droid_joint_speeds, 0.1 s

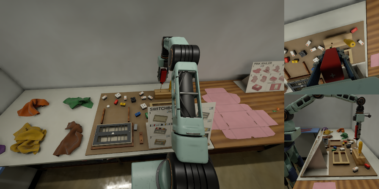R joints 8 56 1 52 -1 73 -8, 682 -91 241, -2 -1 -100, 1 -100 1, 41. Torso joints 423. Base. Camera 1 128 780, 69 -5 -73, -8 -100 0

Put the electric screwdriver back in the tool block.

[0.01, 0.07, 0.00, -0.06, 0.00, 0.00, -0.01, 0.77, 0.000, 0.000, 0.000, 0.00]
